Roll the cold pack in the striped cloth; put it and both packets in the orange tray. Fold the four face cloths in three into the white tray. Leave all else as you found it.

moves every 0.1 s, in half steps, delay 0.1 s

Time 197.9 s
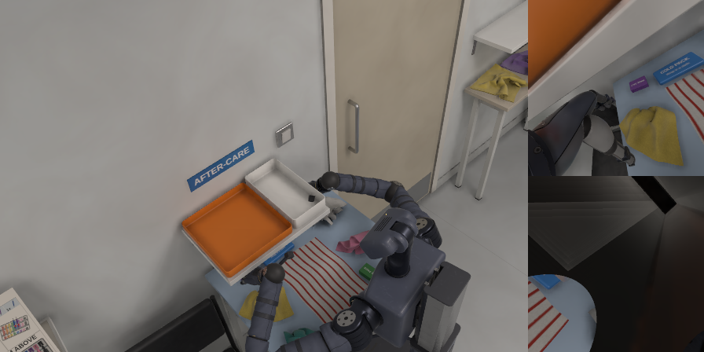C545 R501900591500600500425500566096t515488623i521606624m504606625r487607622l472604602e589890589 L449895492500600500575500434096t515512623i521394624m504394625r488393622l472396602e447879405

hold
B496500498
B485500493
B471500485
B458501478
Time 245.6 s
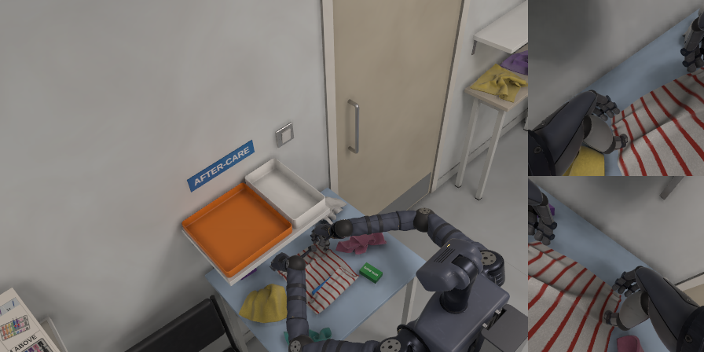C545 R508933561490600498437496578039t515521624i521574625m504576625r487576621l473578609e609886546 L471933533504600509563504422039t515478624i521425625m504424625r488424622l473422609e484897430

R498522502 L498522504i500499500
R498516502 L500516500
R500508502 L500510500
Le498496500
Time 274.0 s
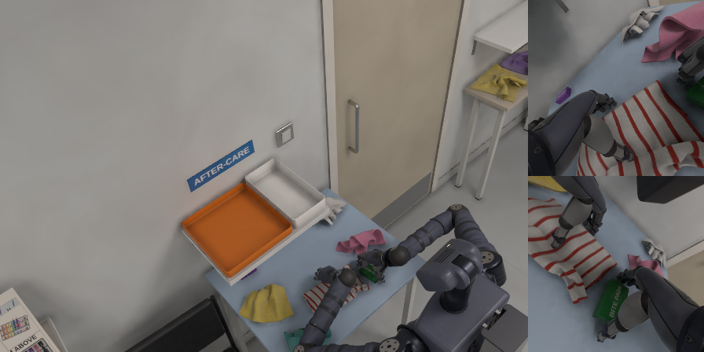C545 R556936524499600501429499570096t515489623i521605624m504606625r487606622l473601604e643890551 L516936514499600501555502417090t515506624i521401625m504400625r487400622l472400604e486904426

Rt500514501i500486501m500488500r500489500l500489505 Lt500488500i500511500m500512500r500512500l500506503
Rt500509500i500491500m500488500r500489500l499495502 Lt500488500i500511500m500512500r500512500l500508503
Rt501500500i500499500m500501500r500495500l499501500 Lt500487500i500512500m500512500r500511500l500510502
Rt501512501i500494501m500501500 Lt500489500i500503500m500501500r500504500
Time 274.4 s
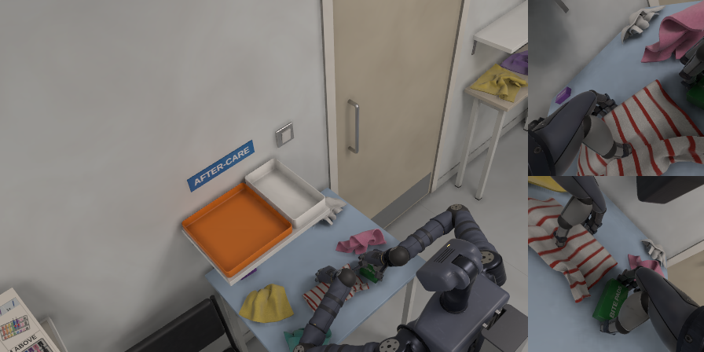C545 R556936524499600501429499570077t515500625i521591625m504592625r487592622l473590609e643890551 L516936514499600501555502417070t516498624i521413626m504413625r487413622l472409608e486904426

Rt501526500i500489501m500498500r500498500 Lt500476499i500508500m501503499
Rt500529499i500486500m500494500 Lt501464496i500513499m501506499r501504500
Rt500528498i499482500m500493500r501496500 Li500515499r501504500
Rm500492500l500499500 Lt501466496r500504500
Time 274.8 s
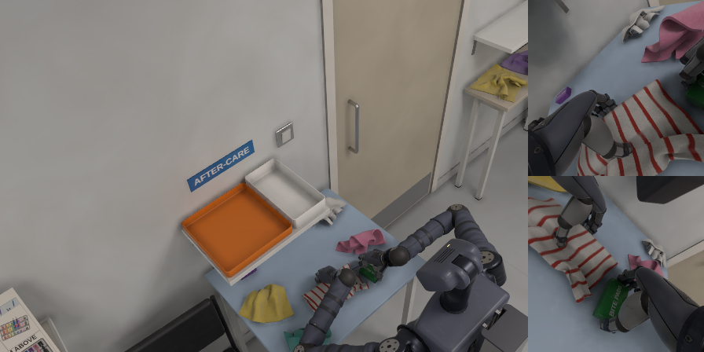C545 R556936524499600501429499570074t515504625i521592626m504593626r487592622l472591609e643890551 L516936514499600501555502417069t516496624i521412625m504412625r487413622l472415609e486904426

Lm500508499r500504500l500501500
Lt500466496i499516499m500509499
Rt500528498
R500498500 L500496500
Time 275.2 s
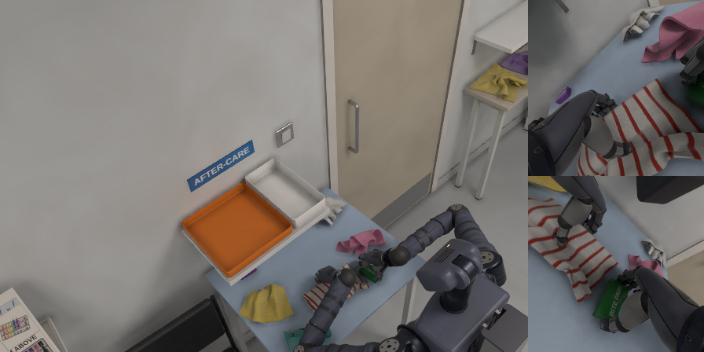C545 R556936524499600501429499570074t515504625i521592626m503593626r487592622l473586610e643890551 L516936514499600501555502417069t517496624i521412625m504412625r487412622l472416609e486904426

R500494500 L500490500
R500484500 L500480500
R500472500502500502500 L500466498502500500500i500517499
R500460500 L500450498
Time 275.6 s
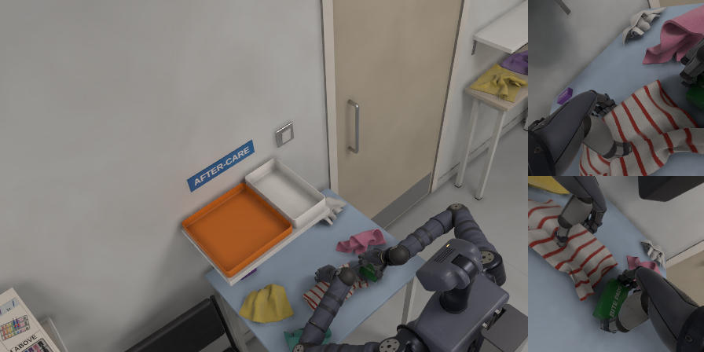C545 R556934524499600501429498570074t515504625i521592626m503593626r487592622l473586610e643889551 L515934514499600501555502417069t517496624i521412625m504412625r487412622l472416609e486903426

R498450500502502502500 L496434496502498502500
R496444502502502502500e487470509 L492426494504498502500e489466511
R494442504504500502500e487466509 L485422489506498502500e482462501
R490440503506500504500e486470507 L473422480506498504500e479462491
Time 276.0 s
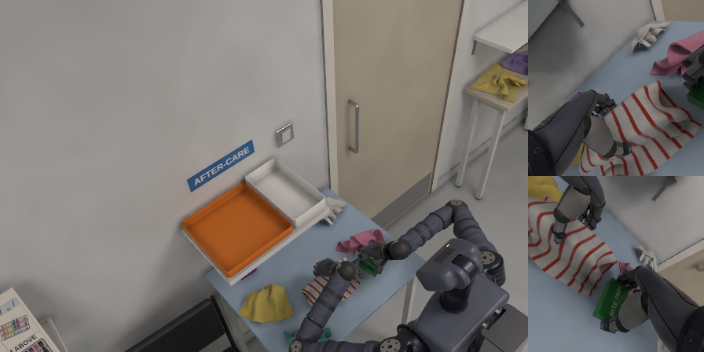C545 R556923525497600503429496571074t515504625i521592626m503593626r487592622l473586610e641885552 L514920513498600504556505417069t517496624i521412625m504412625r487412622l472416609e484898428

R486440503506500506500e484474505 L464422474506498504500e477462481
R484442503508500506500e482476505 L458424471508498504500
R480444505508500506500e480476505 L454424467508498506500
R480444503508500506500e478472505 L452424467508498506500r500504500
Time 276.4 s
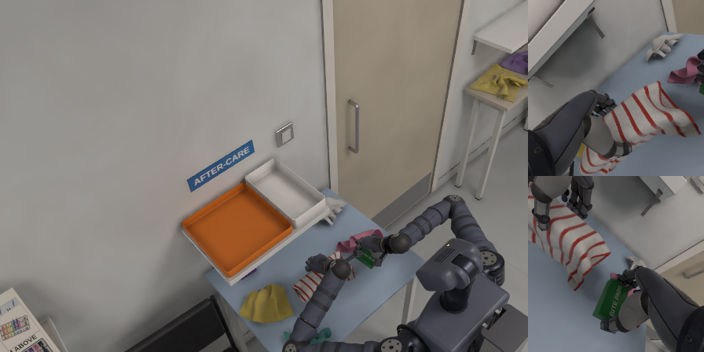C545 R552910526492599508430489570074t515504625i521592626m503593626r487592622l473587610e638879554 L506903507494599509557511419069t517496624i521412625m504412625r487412622l472416609e479890424

R480442503507500508500 L454424467508496506500
R482440503507500508500 L458424469510496507500
R482438503509500509500 L462424470510498507500
R480438503509498509500 L462424470510498507500
